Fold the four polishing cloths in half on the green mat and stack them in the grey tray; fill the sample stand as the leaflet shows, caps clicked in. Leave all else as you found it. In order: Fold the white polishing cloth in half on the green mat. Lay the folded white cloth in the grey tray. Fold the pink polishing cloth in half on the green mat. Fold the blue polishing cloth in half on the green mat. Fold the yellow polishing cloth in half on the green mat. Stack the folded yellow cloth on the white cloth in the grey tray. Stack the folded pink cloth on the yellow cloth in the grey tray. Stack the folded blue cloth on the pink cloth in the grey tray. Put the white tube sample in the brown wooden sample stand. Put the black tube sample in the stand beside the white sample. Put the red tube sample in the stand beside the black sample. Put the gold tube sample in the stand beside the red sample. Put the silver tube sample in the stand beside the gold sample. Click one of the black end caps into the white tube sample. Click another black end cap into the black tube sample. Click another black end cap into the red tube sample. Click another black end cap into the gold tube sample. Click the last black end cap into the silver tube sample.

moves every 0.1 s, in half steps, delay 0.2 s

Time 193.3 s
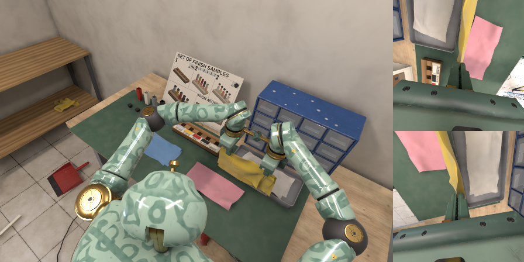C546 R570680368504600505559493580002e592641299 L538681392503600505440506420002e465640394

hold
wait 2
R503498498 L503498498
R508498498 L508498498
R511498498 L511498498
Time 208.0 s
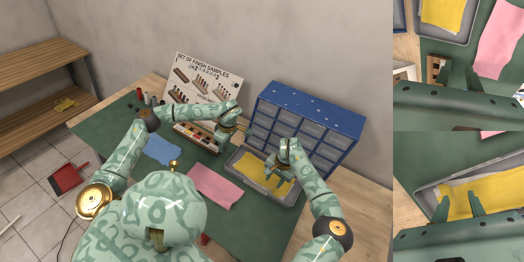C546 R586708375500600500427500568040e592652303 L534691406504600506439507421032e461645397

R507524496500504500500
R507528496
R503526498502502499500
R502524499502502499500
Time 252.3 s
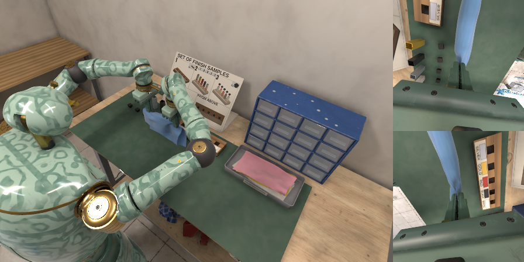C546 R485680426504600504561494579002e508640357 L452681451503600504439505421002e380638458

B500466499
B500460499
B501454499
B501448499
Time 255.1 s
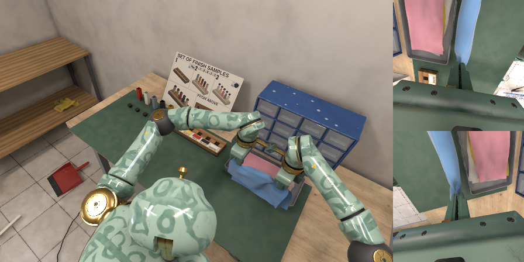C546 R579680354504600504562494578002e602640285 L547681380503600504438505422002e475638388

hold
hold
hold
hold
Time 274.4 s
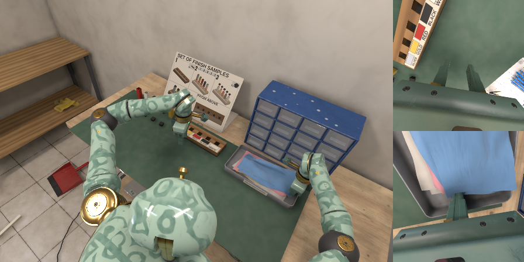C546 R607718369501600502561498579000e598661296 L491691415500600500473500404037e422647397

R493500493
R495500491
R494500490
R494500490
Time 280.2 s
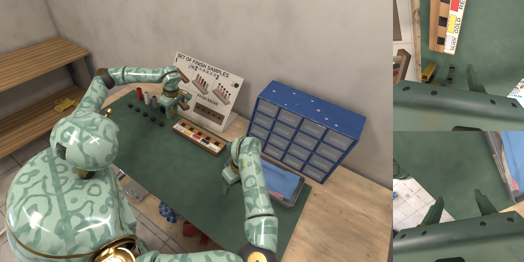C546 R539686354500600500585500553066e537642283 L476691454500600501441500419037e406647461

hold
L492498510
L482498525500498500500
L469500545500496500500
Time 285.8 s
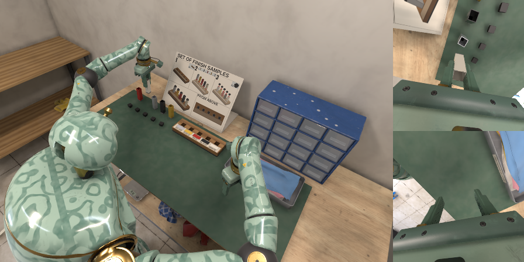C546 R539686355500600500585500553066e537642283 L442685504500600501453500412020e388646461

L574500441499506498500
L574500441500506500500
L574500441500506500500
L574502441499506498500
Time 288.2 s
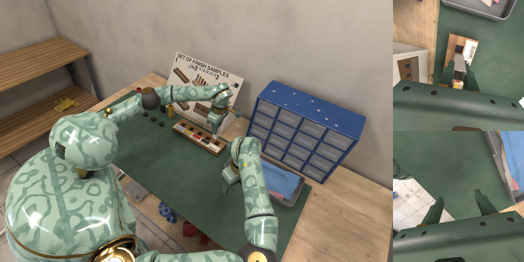C546 R539686355500600500585500553066e537642283 L530698434500600500441500419020e459651431

hold
hold
hold
hold
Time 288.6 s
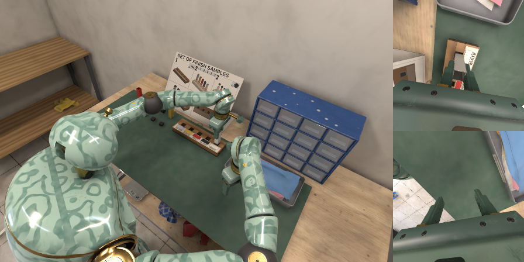C546 R539686355500600500585500553066e537642283 L531701433500600500441500419020e459652430

L499498498
L500500500
L502502499
L502504499
L502506499
L500508500
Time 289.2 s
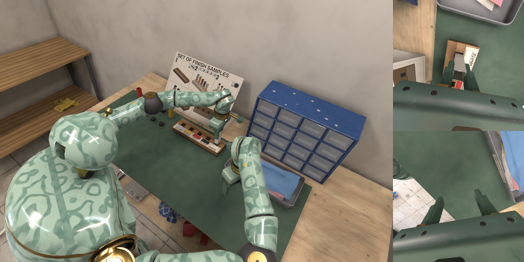C546 R539686355500600500585500553066e537642283 L531702433500600500441500419020e460653430

L498508501
L497508499
L499510498
L499510498
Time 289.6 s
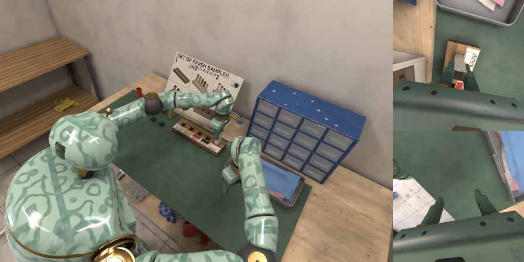C546 R539686355500600500585500553066e537642283 L532704434500600500441500419020e460654430

L499510498
L500508500
L500508500
L499508498
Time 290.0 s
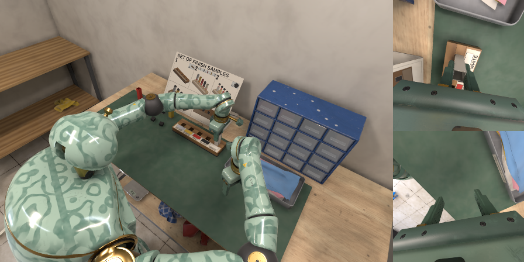C546 R539686355500600500585500553066e537642283 L532706433500600500441500419020e460655430

L499510498
L500510500
L500510500
L499498498
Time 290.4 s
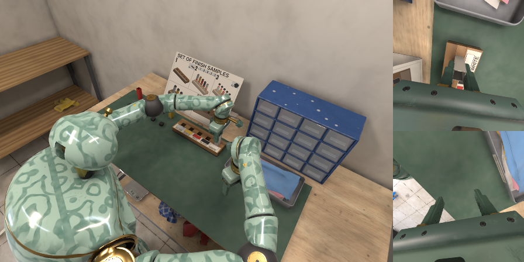C546 R539686355500600500585500553066e537642283 L532708434500600500441500419020e460656430

hold
hold
hold
hold
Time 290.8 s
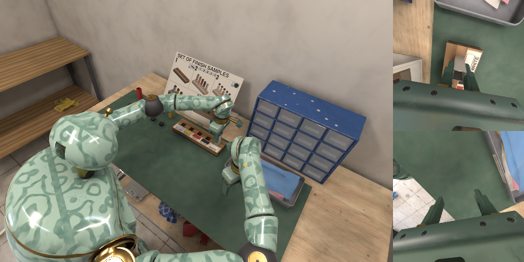C546 R539686355500600500585500553066e537642283 L532708433500600500441500419020e460656430

hold
L500500500500500500513
hold
hold
hold
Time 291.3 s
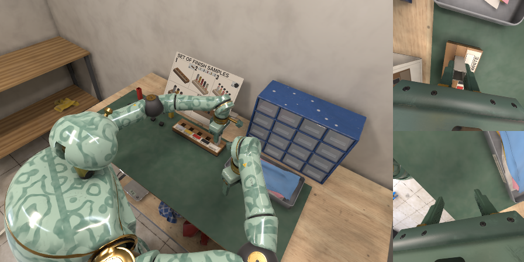C546 R539686355500600500585500553066e537642283 L532708433500600500441500419033e460656430

L497494499
L497480499
L498462501499500498503
L495440503
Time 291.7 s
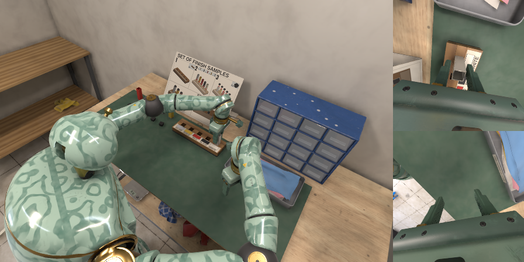C546 R539686355500600500585500553066e537642283 L531706433500600500441500419033e460655430

L486430511
L465442526
L447462544501498502500
L433482555
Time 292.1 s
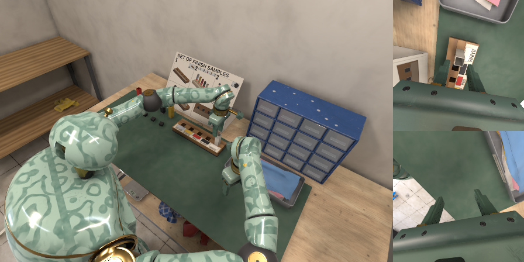C546 R539686354500600500585500553066e537642283 L528694436501600500441500419036e456648433

L428492558500498500500
L423498561500498500500
L418498565500498500500
L417500567
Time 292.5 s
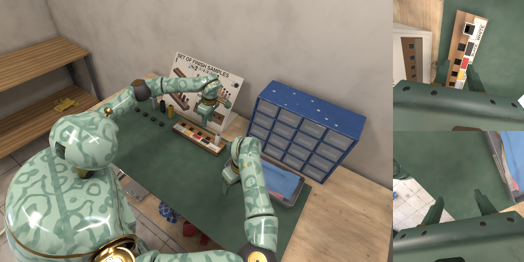C546 R539686355500600500585500553066e537642283 L514692448501600500442501418036e442647446

L417498567498498501500
L418498565
L421500562501496502500
L424502563
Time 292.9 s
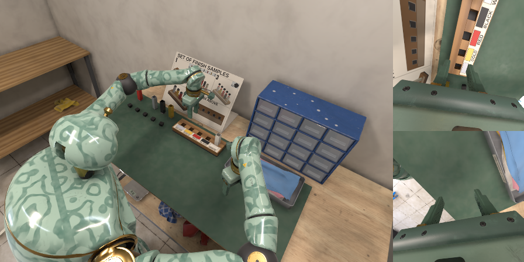C546 R539686355500600500585500553066e537642283 L497692462501600500443500418036e426647456

L424502563
L424504563500498500500
L424504563
L424506563500498500500
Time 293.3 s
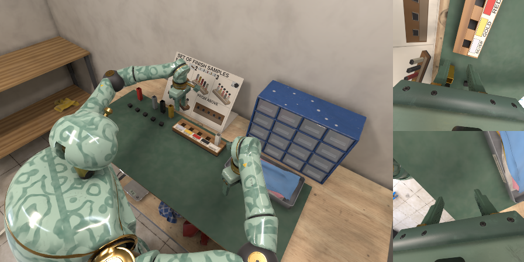C546 R539686355500600500585500553066e537642283 L481693475501600500445500417036e411648460

L424508560
L428512556501498502500
L438512548
L454512533500498500500
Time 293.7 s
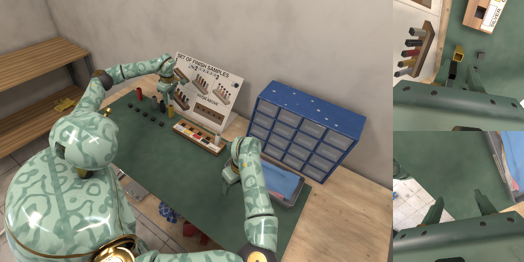C546 R539686355500600500585500553066e537642283 L466695488501600500446500416036e399650462

L470508521
L485504509
hold
hold
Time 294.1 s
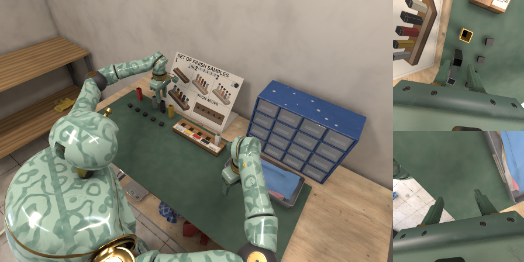C546 R539686355500600500585500553066e537642283 L459697493501600500446500416036e394651462

L502504499
L503510501501500502500
L503520501
L503526498
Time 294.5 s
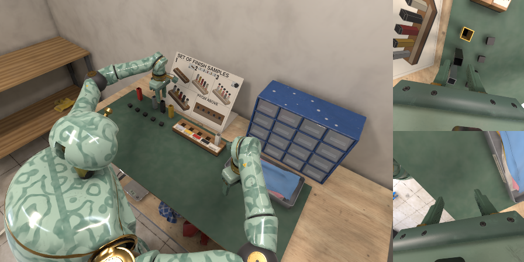C546 R539686355500600500585500553066e537642283 L459698493500600500446500416036e395652462

L502532499
L500534500500500500497
L499532498
L499530498
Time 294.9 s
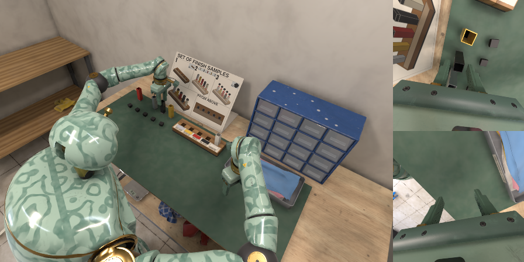C546 R539686355500600500584500553066e537642283 L460705493500600500446500416033e395654462

L499524498
L500514500
L500506500
hold
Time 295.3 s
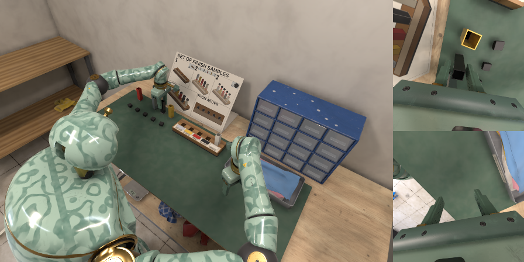C546 R539686355500600500585500553066e537642283 L460710493500600500446500416033e395656462

hold
L499498498500500500481
hold
hold
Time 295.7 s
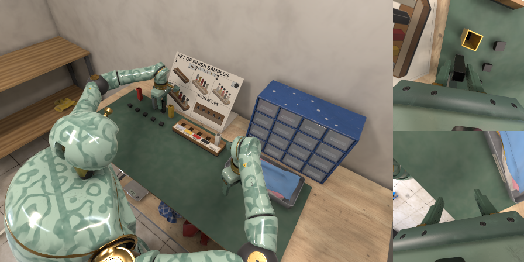C546 R539686355500600500585500553066e537642283 L460710493500600500446500416020e395656462

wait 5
L499486498
L499470498
L500448500
L500430500
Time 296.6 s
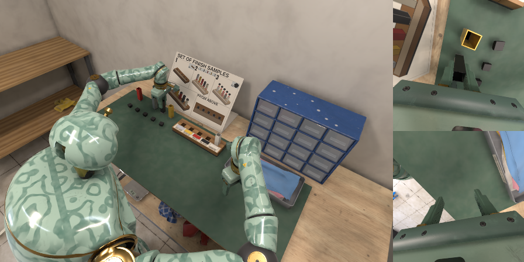C546 R539686355500600500585500553066e537642283 L460707493500600500446500416020e395655462

L502414496
L507410489
L525424475
L541448461
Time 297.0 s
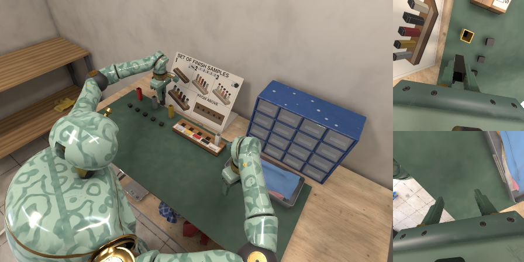C546 R539686355500600500585500553066e537642283 L460691492500600500446500416020e396649462

L557474448500502500500
L564492440500506500500
L567504438500506500500
L569506437500506500500
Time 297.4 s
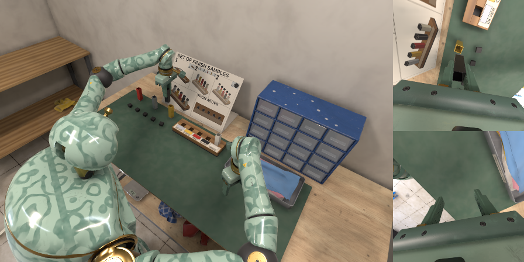C546 R539686355500600500585500553066e537642283 L471684482500600500445500416020e405645461

L572506434
L577506434
L579508433
L579510433499502498500
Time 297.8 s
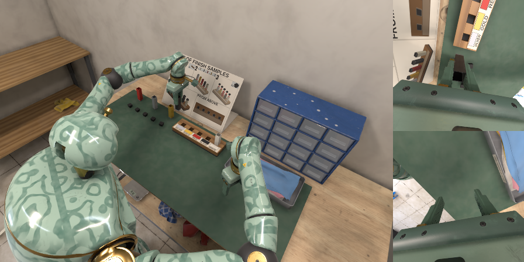C546 R539686355500600500585500553066e537642283 L486686469499600501443500418020e417645458

L577510434
L576512437
L571516440
L567518445499502498500
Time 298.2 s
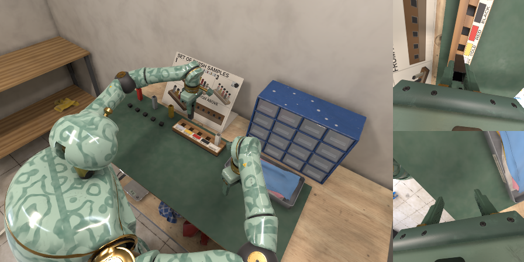C546 R539686355500600500585500553066e537642283 L503688456499600500442500418020e432646452

L560520449
L554524455
L544532464
L533538473
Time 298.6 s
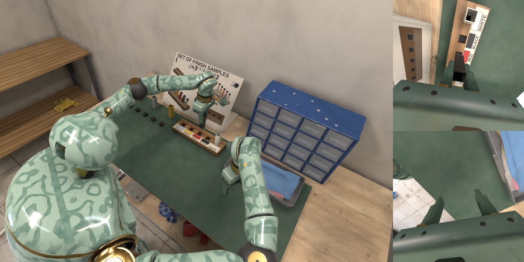C546 R539686355500600500585500553066e537642283 L516693445500600500442500419020e445648445

L520540483500502500500
L511532491
L503518498
hold
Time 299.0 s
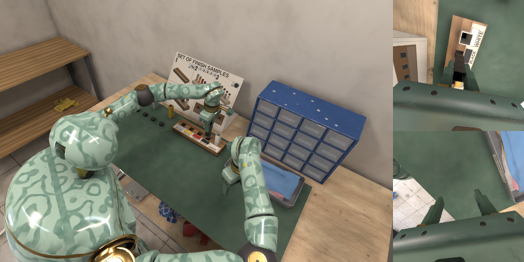C546 R539686355500600500584500553066e537642283 L521701441499600500441500419020e450653441

hold
L499498498
hold
L499500498
L499502498
L499506498
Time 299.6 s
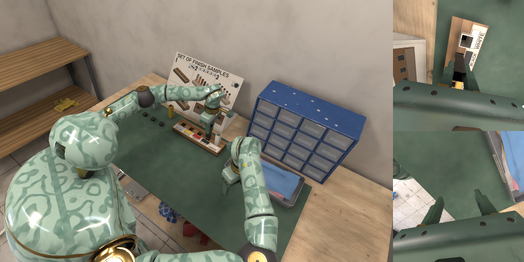C546 R539686355500600500585500553066e537642283 L521702441500600500441500419020e450653441

L499506498
L499508498
L499508498
L499508498
